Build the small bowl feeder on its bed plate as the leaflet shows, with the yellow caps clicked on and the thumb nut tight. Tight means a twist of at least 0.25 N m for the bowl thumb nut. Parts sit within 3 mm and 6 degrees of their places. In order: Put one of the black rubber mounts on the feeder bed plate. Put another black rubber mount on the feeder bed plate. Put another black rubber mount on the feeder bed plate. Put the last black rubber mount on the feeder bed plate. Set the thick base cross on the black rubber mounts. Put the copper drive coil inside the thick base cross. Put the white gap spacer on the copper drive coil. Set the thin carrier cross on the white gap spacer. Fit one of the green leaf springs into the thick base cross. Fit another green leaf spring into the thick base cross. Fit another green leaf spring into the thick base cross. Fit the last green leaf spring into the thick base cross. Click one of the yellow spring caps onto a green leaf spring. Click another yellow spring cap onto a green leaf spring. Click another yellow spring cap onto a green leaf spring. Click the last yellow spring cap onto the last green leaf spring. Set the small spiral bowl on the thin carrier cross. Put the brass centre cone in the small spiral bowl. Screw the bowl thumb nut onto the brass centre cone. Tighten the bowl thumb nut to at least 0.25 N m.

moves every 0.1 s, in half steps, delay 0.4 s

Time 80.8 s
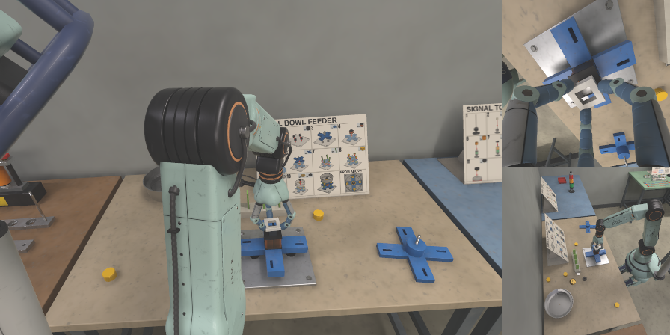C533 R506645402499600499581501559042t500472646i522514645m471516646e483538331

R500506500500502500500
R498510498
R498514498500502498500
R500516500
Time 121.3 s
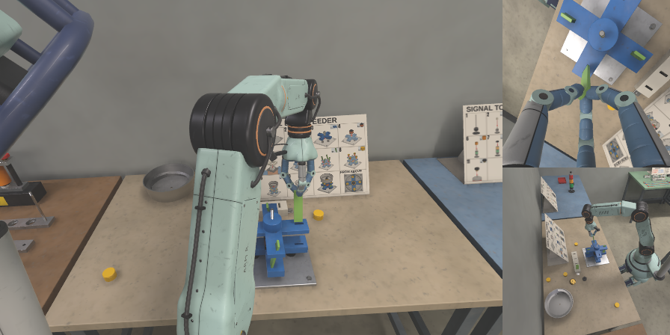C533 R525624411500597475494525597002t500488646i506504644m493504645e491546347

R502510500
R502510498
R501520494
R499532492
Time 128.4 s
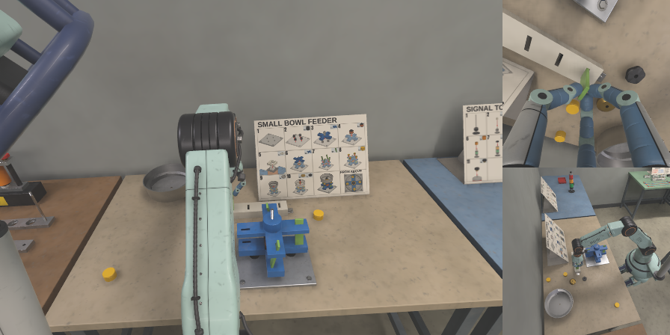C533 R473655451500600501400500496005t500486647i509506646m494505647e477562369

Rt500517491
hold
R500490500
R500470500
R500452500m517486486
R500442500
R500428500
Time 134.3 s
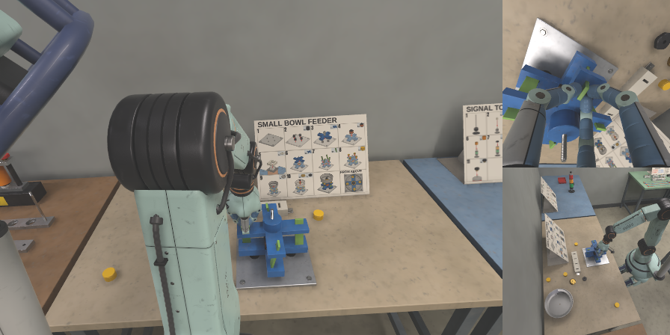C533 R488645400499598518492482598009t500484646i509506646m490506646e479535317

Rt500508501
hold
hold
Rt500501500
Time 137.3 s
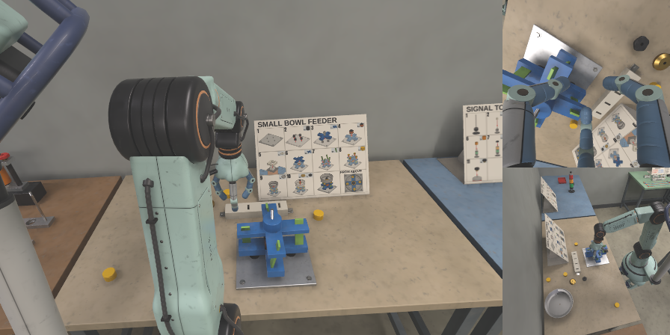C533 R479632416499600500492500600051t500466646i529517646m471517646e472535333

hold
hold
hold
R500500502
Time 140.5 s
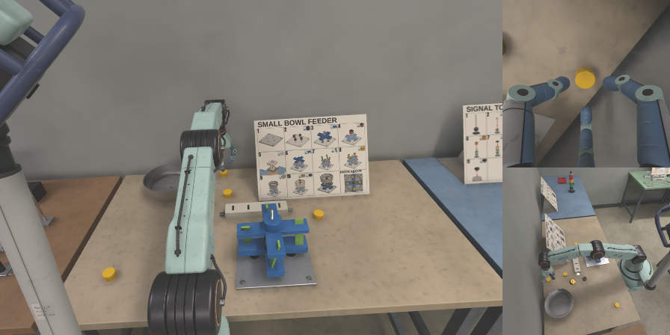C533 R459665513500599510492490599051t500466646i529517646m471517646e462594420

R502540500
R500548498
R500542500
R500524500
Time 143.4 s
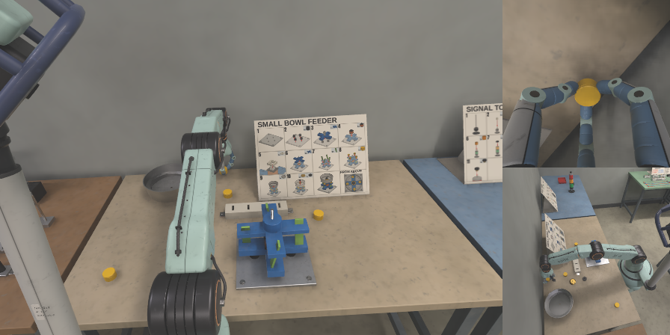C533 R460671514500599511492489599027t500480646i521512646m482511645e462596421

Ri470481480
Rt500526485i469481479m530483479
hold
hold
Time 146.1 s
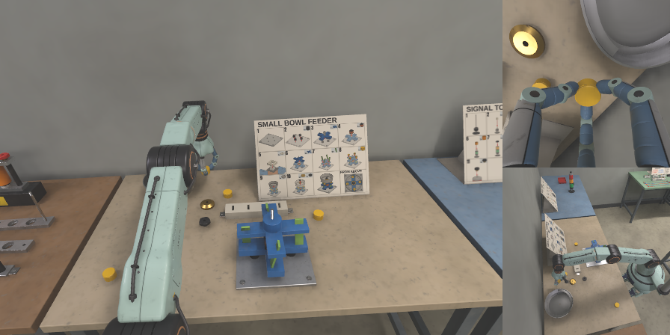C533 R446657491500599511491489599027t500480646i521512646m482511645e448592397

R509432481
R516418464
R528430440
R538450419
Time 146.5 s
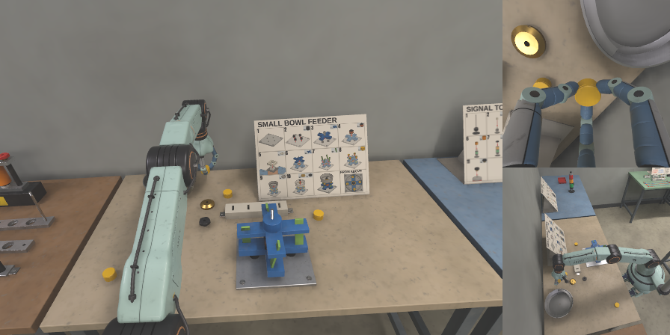C533 R446654491500599511491489599027t500480646i521512646m482511645e448592397

R542474408498500500500
R545490404
R545498402
R547500403
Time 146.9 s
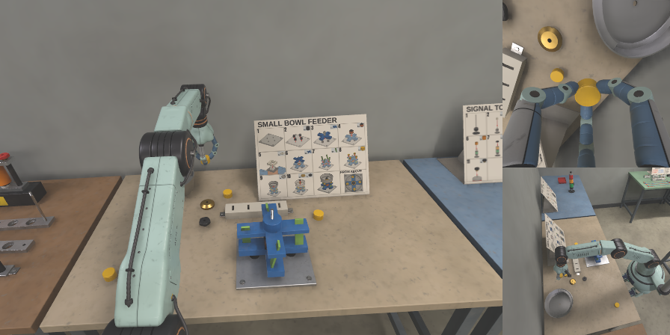C533 R449639483500599512491488599027t500480646i521512646m482511645e450577389

R547500403
R545500402
R545500400
R547500403
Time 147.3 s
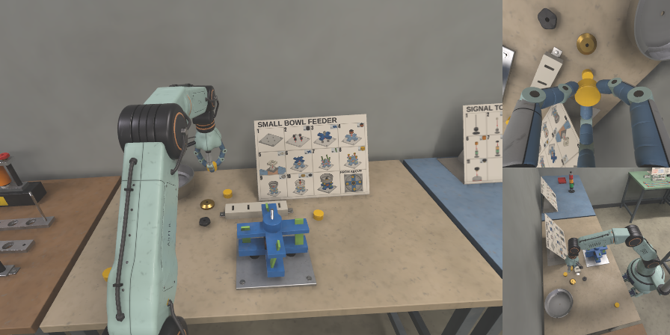C533 R459636462500599512491488599027t500480646i521512646m482511645e453556370

R547500403496502497500
R547500404
R547500404
R547500403
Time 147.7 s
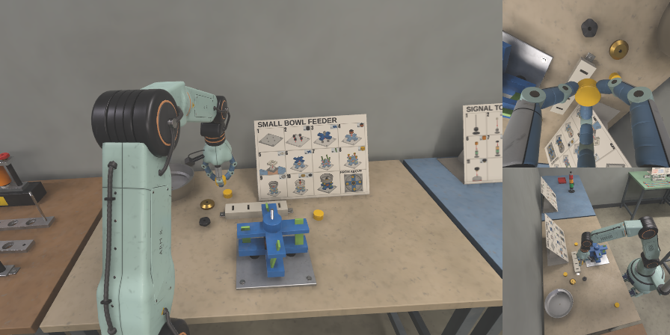C533 R469636441499599512491488599027t500480646i521512646m482511645e454544353

R544500406
R541502416
R530508440
R519512463
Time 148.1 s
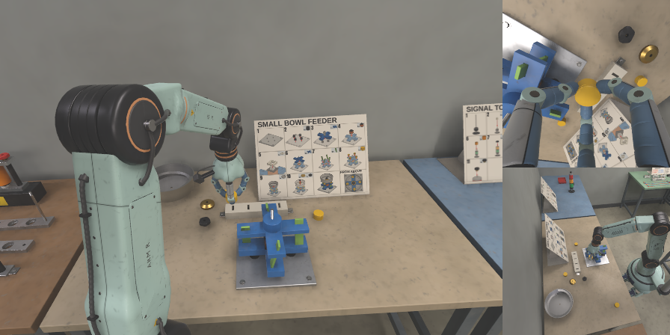C533 R479636419500599511492489599027t500480646i521512646m482511645e452538337

R509510485
hold
R500500500
hold
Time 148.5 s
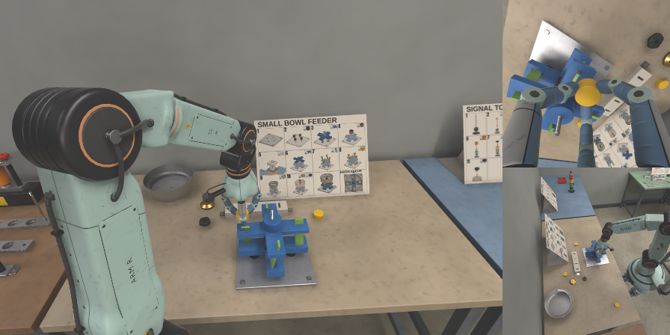C533 R487637401500599511492489599027t500480646i521512646m482511645e448535327

R500502500498500500500
R500506500492500501500
R500512498488500500500
R500516498492500501500
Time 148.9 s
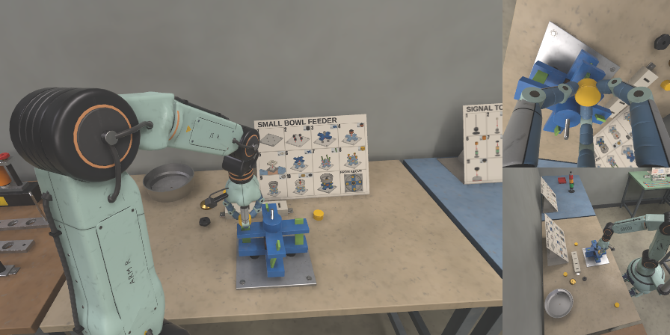C533 R488638399500599510492490599027t500480646i521512646m482511645e448535326

R498516500
R500518500
R500520500
R500520500
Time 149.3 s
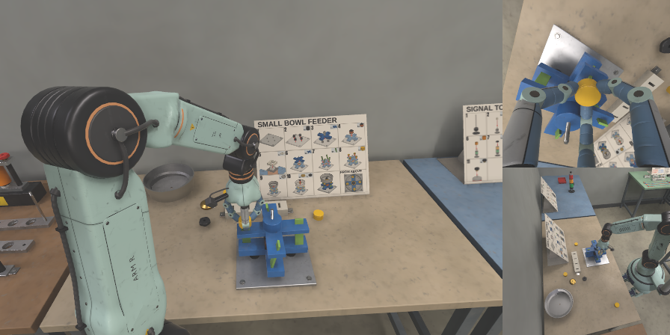C533 R488640399500600504492496600027t500480646i521512646m482511645e450536329

R500516500
R500510500t501526485m528482480
hold
R500500500
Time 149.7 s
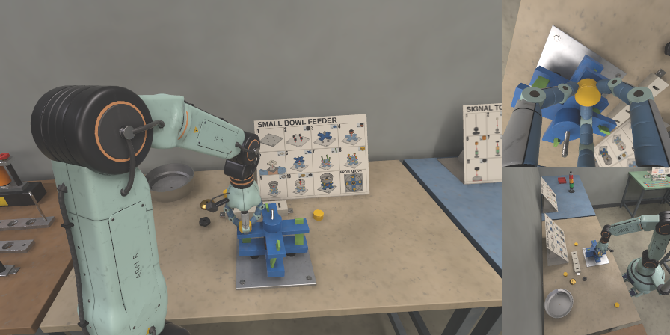C533 R488644399500600504492496600027t500480646i521512646m482511645e451536331

R500496500
R500496498
R500494500
hold
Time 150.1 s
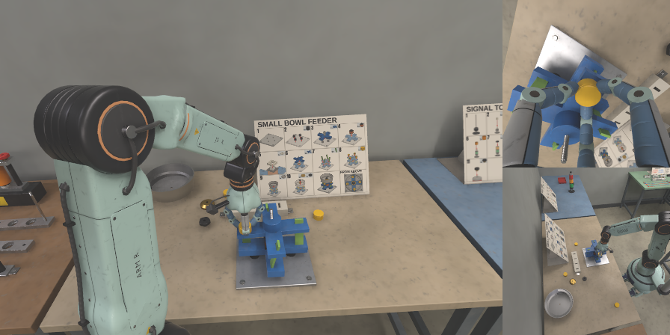C533 R488645399500600504492496600027t500480646i521512646m482511645e451536332

hold
hold
R500500500t500514494i483489491m515490492
R500504500t500501500i499500500m501500500
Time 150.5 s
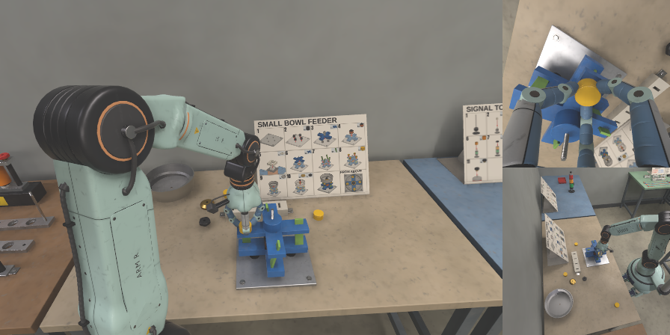C533 R488644399500600504492496600027t500480646i521512645m482511645e451536332

Rt500498500i502501500m498501500
R500498498t500496500i503502500m497502500
R500478498t500490500i508504500m492504500
R501458504t500489500i509505500m491505500
R515454533i505503500
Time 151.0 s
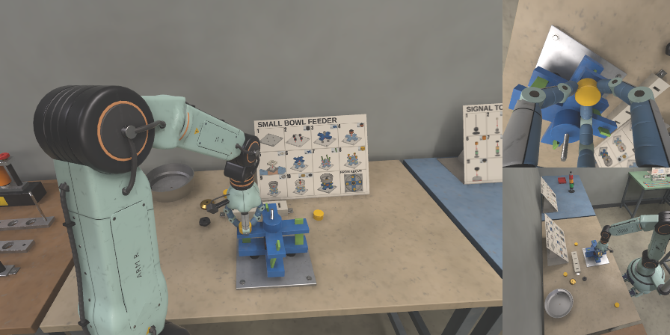C533 R488644399500600504492496600030t500479646i522513646m481511646e451536332

R532464564t500497500i500501500m497502500
R542482586498500500500m499500501
R547494595498500500500
R551500596
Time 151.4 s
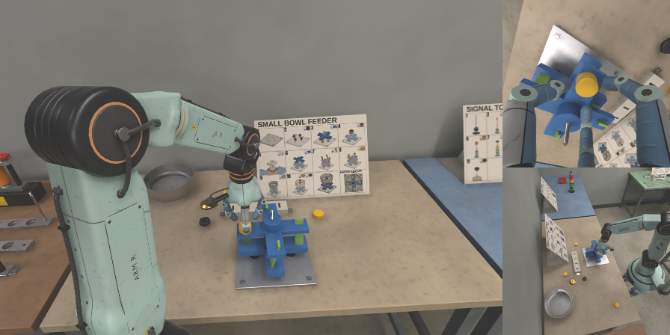C533 R488638400500600504492496600049t500468646i530517646m473516646e450536330

R558500591500500500500
R569500583500500500500
R581502571500500500500
R592502556
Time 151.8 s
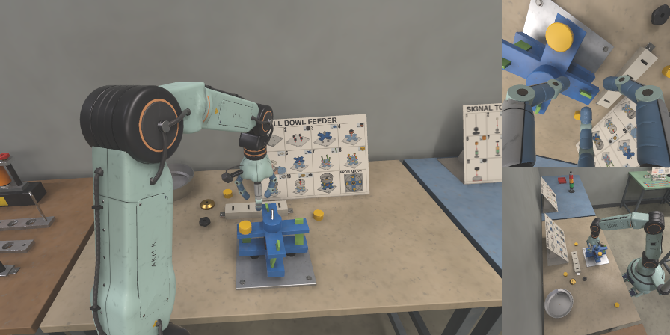C533 R498635418500600502492497600051t500466646i529517646m471517647e457540343

R600502543500500498500
R602504530498500498500
R602510519
R597528516
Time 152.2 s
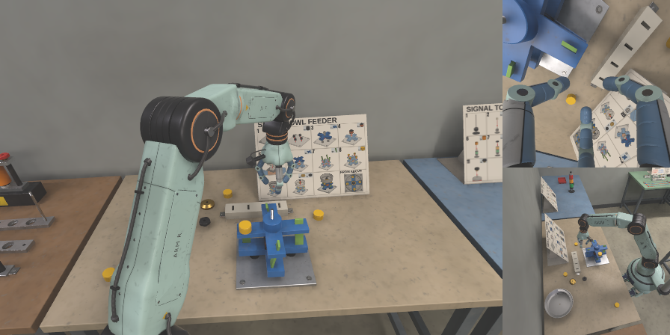C533 R514635435499600501492499600050t500467646i529517646m471516647e469551360

R583548512
R561568510500500498500
R539580507
R520586503
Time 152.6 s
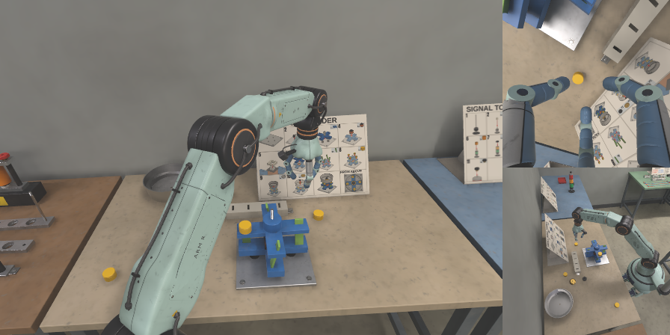C533 R536636441500600500492500600050t500467646i529517646m471516647e483564370

R508584501
R502568500
R500550500
R498526500
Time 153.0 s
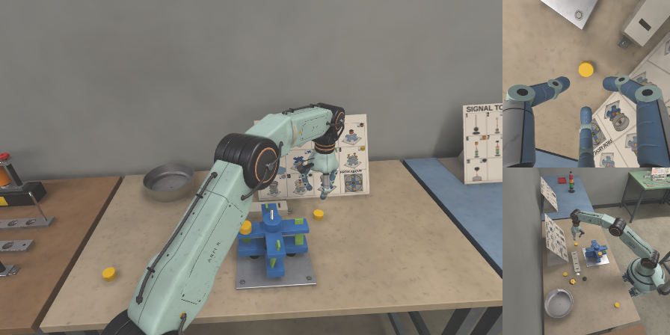C533 R548652443500600500492500600050t500467646i529517646m471516647e493577376

hold
hold
R500500500
R500504500
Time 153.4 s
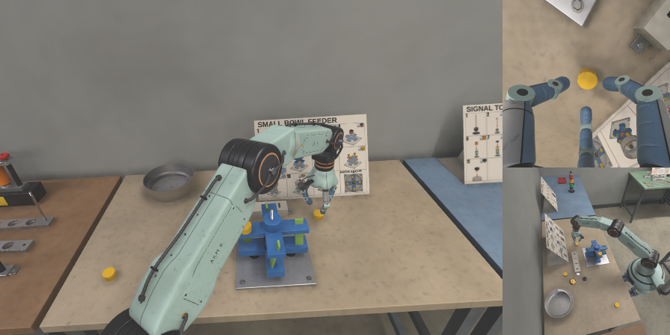C533 R548665443500600500492500600050t500467646i529517646m471516647e495581378

R500522502
R499540504
R499546504
R500540502
R500524500500500500500
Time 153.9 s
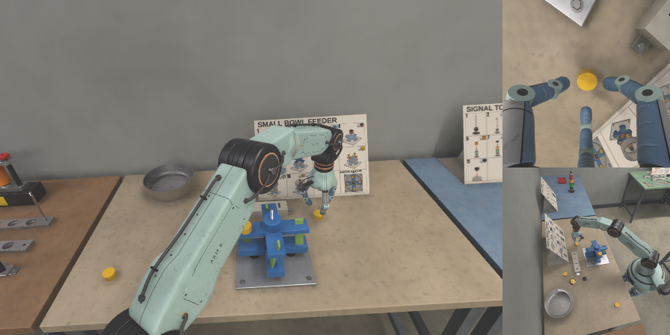C533 R548666443500600500492500600050t500467646i529517646m471516647e495581378

hold
hold
hold
hold
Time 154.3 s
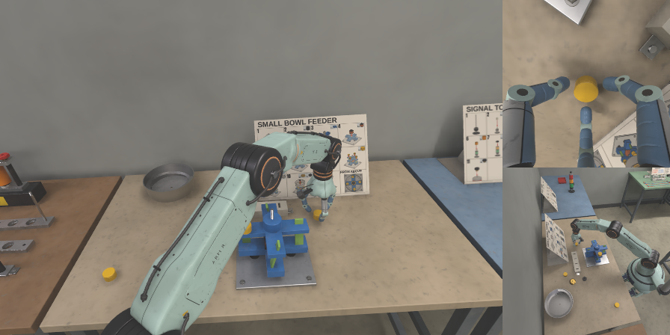C533 R548674444500600500492500600050t500467646i529517646m471516647e495584379

Rt500504501i497498501m505498500
hold
Rt500505500i496497500m505497500
Rt500506500i495497500m504497500
Rt500506500i495497500m504497500
Rt500506500i495497500m505497500
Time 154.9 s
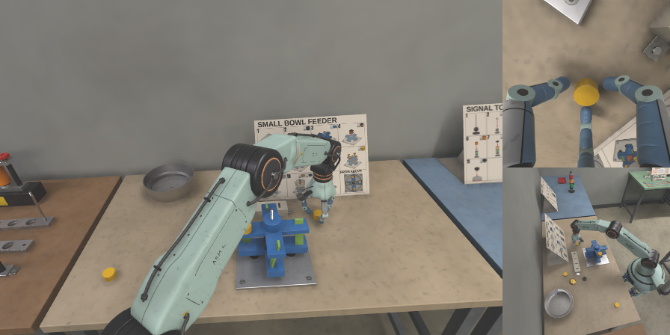C533 R548675444500600500492500600049t500467647i528517646m472516647e496585380

Rt500506500i495497500m505497500
Rt500502499i498499499m501499499
Rt500511495i486492493m514492493
Rt500521489i474485484m526485484
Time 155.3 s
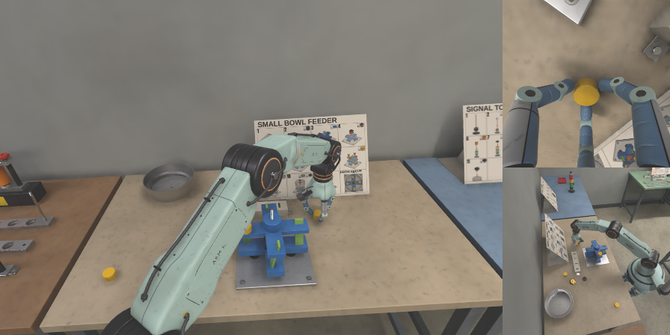C533 R548675444500600500492500600035t500475647i523513647m478513647e496585380

Rt500527484i467481476m533481476
Ri468481478
R500498500t500526486i470481479
R500478500t500525486i470480479
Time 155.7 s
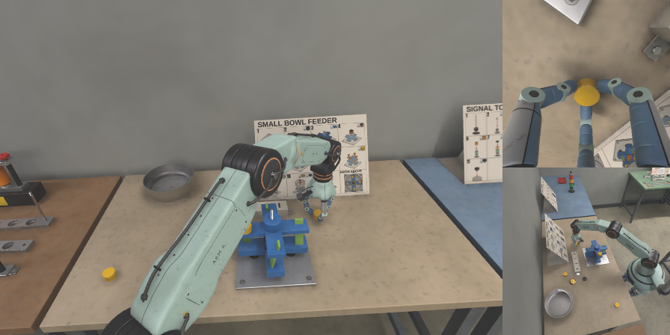C533 R548675444500600500492500600030t500478647i521512647m480511647e496585380

R500454500m533483477
R500428500
R500408500
R497398495
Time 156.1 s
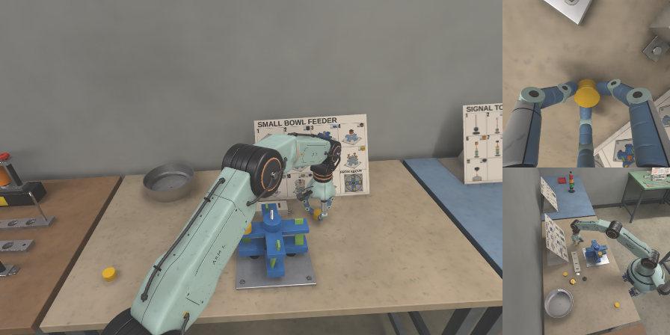C533 R548675444500600500492500600027t500480645i519513645m480510646e496585380

R494396487
R483406469
R472418451
R459444432498500502500
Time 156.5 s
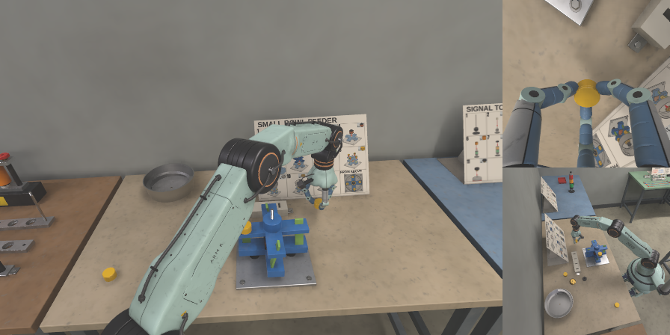C533 R548661444500600500492500600027t500480645i519512646m481511646e494580377

R451468419
R448486410
R449496408
R450500410496500499500
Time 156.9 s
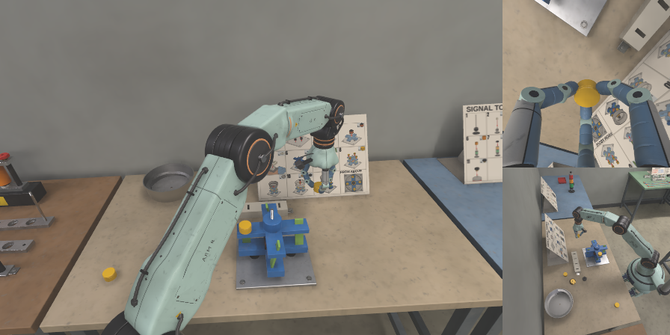C533 R544640437500600501492500600027t500480645i519512646m481511646e489568370

R453500421
R465508443
R481514466
R492512485
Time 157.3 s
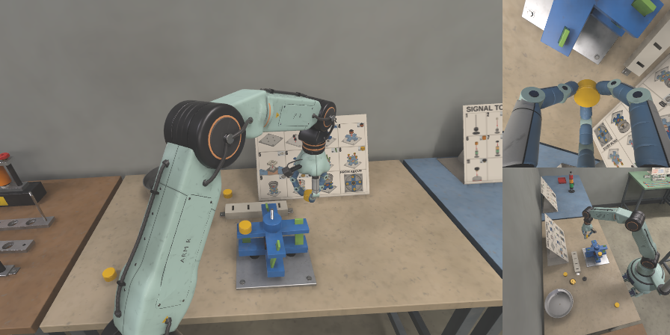C533 R533636419500600500492500600027t500480645i519512646m481511646e476551357

Ri470479479m534483477
hold
hold
hold
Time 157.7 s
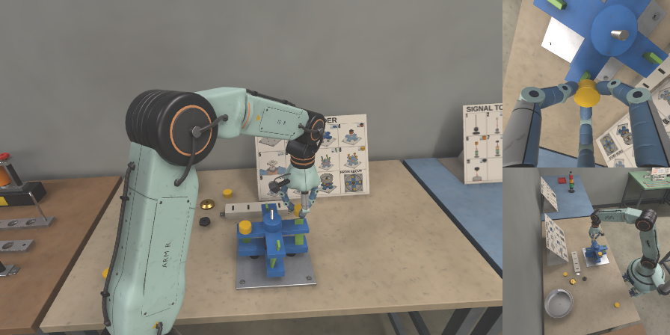C533 R526638406501600499492501600027t500480645i519512646m481511646e468544348

hold
hold
R502500502
hold
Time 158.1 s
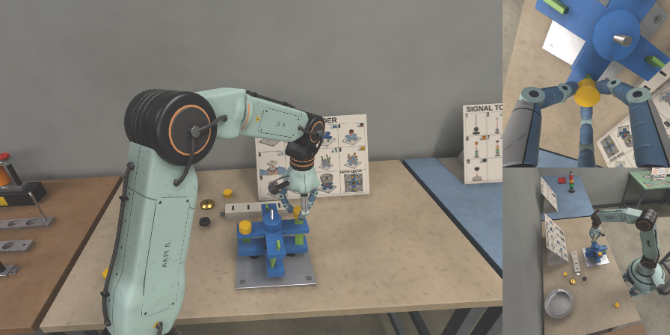C533 R525638405500600499492501600027t500479645i520512646m481511646e468544348

hold
hold
R499504496502500500500
R497510493506500499500
hold
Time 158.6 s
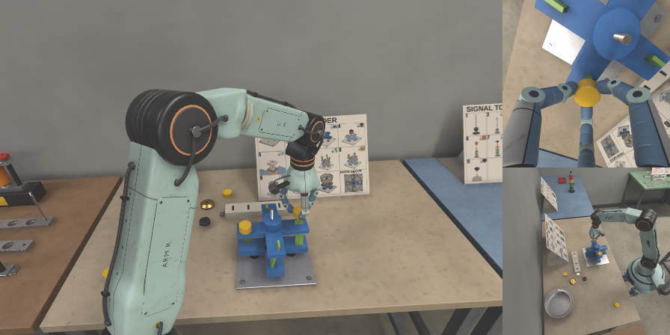C533 R525638405500600498492502600027t500479645i520512646m482511646e468544348

R500504498
R500508500
R500514500t500524487i468481478m532482476
R500518500
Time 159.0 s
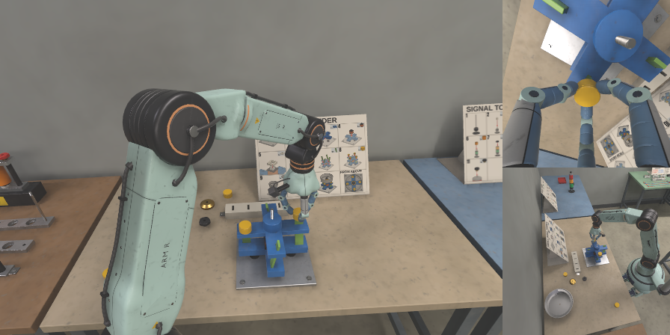C533 R525639405501600501492499600027t500479645i520512646m482511646e468544347

R500520500
R500518500
R500516500
R500510500
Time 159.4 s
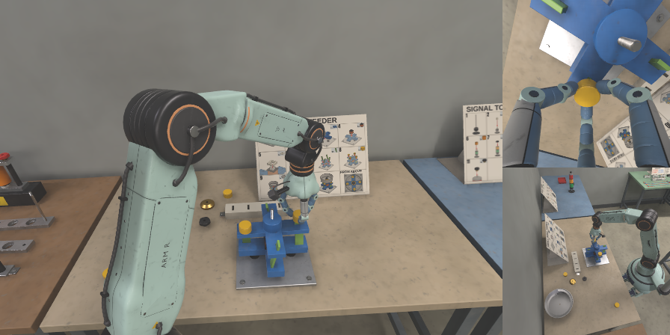C533 R525641405501600501492499600027t500479645i520512646m482511646e468544347

hold
R498500500
R498496500
R500494500
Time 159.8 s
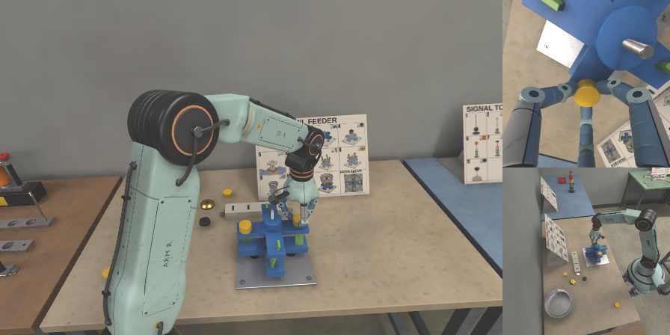C533 R525645405501600501492499600027t500479645i520512646m481511646e469544348

R500494500
hold
hold
hold
